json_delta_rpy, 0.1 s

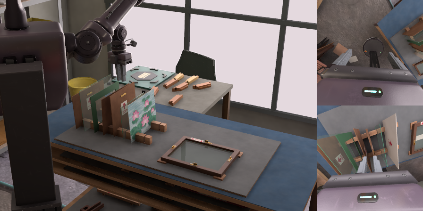R 438 -416 251, -9 -3 -99, -83 -55 10, 18. L 428 119 443, 0 0 -100, 0 -100 0, 110. Base. Camera -1498 -44 1005, 88 -25 -41, -27 -96 0

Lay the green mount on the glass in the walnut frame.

{"right": {"position": {"x": 14.5, "y": 14.8, "z": -0.2}, "rotation": {"roll": -0.2, "pitch": -0.3, "yaw": 3.1}}}
